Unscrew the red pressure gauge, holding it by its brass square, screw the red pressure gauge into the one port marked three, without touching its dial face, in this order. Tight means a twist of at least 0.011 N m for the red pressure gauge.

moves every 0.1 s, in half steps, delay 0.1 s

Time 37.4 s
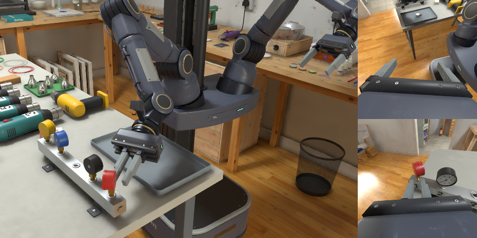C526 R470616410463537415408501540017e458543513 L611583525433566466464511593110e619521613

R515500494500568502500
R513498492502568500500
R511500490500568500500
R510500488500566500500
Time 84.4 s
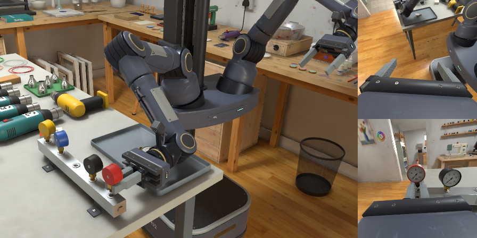C526 R466614403436499423423500564011e464566495 L611583525433566467464511593110e619521613

R532486526500500500500
R540488539
R536490551
R505492564
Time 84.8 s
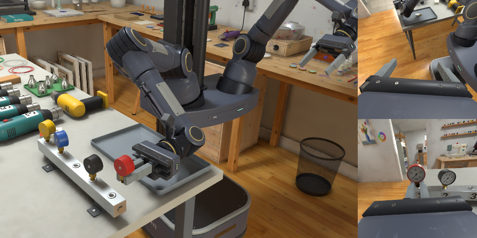C526 R473612409436499423423500564011e465563496 L611583525433566467464511593110e619521613

R472494571
R447496566
R443498555
R457498539
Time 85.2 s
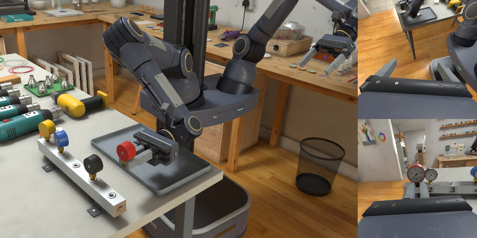C526 R470611422436499423423500564011e461557501 L611583525433566467464511593110e619521613

R479498521
R491498509
hold
hold
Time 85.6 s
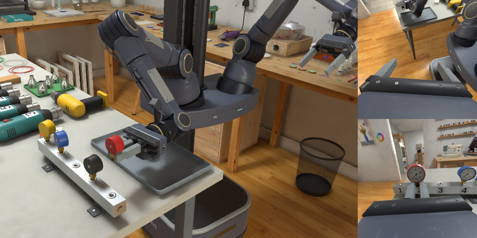C526 R464611428436499423423500564011e458554505 L611583525433566467464511593110e619521613

hold
R490496516
R480496527
R469496539500496500500
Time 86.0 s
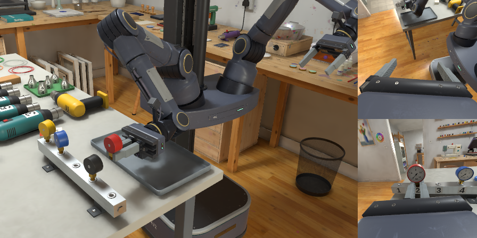C526 R462611429436499423423500564011e457553505 L611583525433566467464511593110e619521613

R462498544500494500500
R446500542500492500500
R434502532500492500500
R437502499500492500500
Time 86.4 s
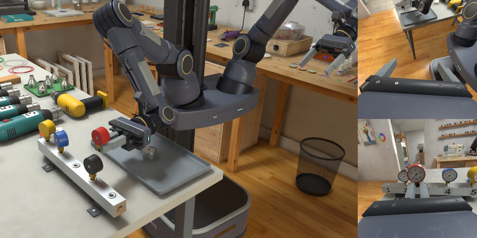C526 R452611438440499420420500560011e453548513 L611583525433566467464511593110e619521613

R447504469500492500500
R460506461500492500500
R474510472500492500500
R486514484
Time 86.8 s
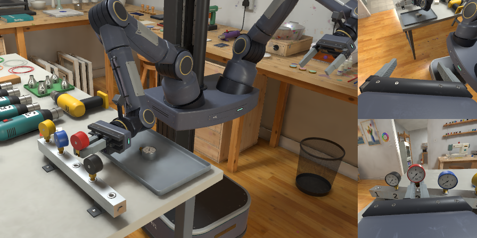C526 R442613432445499417417500555011e450547517 L611583525433566466464511593110e619521613

R495516495
R500510500
R500504502
hold
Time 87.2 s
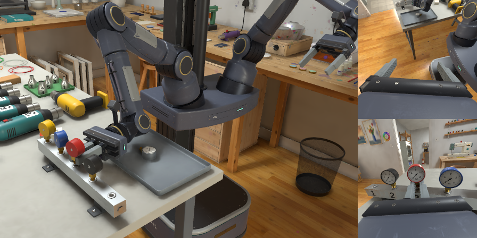C526 R440616430446500416416500554011e448550515 L611583525433566467464511593110e619521613

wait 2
R501500504
R501502504
R500502502
R500500502498500500500
